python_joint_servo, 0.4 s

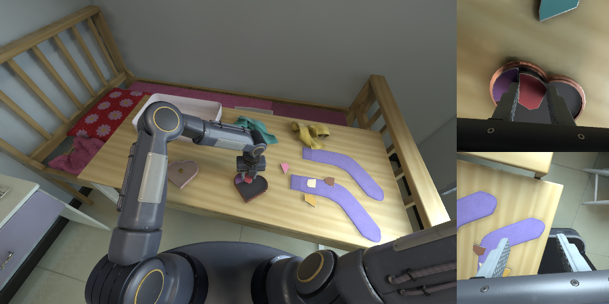R joints 39 10 -22 83 -7 70 -154, 261 -601 264, 0 0 -100, -99 -11 0, 63. L joints -12 71 31 83 -59 59 -105, 462 -73 33, 0 0 -100, 7 -100 0, 38. Torso joints 543. Base. Camera 47 0 748, 60 2 -80, 3 -100 0
right.servo_j([0.677, 0.171, -0.379, 1.456, -0.117, 1.225, -2.695])
right.gripper.move(0.063)
left.servo_j([-0.207, 1.233, 0.533, 1.454, -1.027, 1.021, -1.840])
left.gripper.move(0.038)
torso.move(0.543)
base.move(0.000, 0.000, 0.000)

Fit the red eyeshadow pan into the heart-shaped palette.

left.servo_j([-0.198, 1.240, 0.529, 1.442, -1.029, 1.019, -1.854])
left.gripper.move(0.034)
